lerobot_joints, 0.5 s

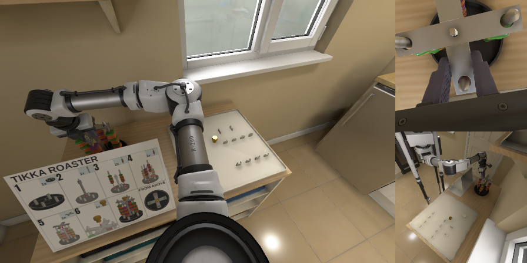R joints -10 100 -90 97 78 -84 -102, 584 492 204, 33 19 -92, 50 -87 0, 26. Torso joints 665. Base. Head 8 47. Camera 249 11 656, 67 10 -73, 14 -99 0
{"j1.pos": -9.8, "j2.pos": 100.5, "j3.pos": -89.7, "j4.pos": 97.3, "j5.pos": 78.4, "j6.pos": -84.0, "j7.pos": -101.6, "grip.pos": 24, "t1.pos": 664.8, "forward.pos": 0.0, "left.pos": 0.0, "turn_left.pos": 0.0, "pan.pos": 8.1, "tilt.pos": 47.1}

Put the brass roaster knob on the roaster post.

{"j1.pos": -9.8, "j2.pos": 100.5, "j3.pos": -89.6, "j4.pos": 97.3, "j5.pos": 78.5, "j6.pos": -84.1, "j7.pos": -101.6, "grip.pos": 42, "t1.pos": 664.7, "forward.pos": -0.1, "left.pos": 0.2, "turn_left.pos": 0.0, "pan.pos": 8.1, "tilt.pos": 47.1}
